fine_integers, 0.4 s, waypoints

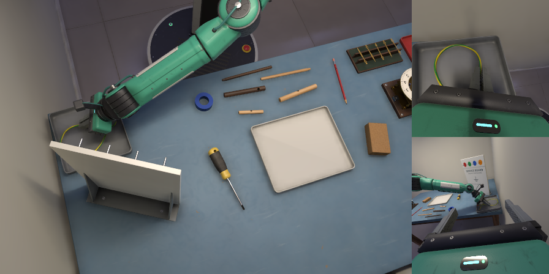R 439 -403 305, 74 65 -18, 66 -75 -4, 110. L 735 -176 25, 23 -63 -74, -94 -35 0, 4. Camera 1024 225 1039, -34 -4 -94, -31 95 7
43853,-40311,30453,-19833,-7065,-16229,11000,73543,-17561,2508,21421,-14774,8185,382

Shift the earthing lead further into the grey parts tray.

43864,-40328,30430,-19833,-7077,-16238,11000,76055,-17506,2275,23337,-12575,8949,0
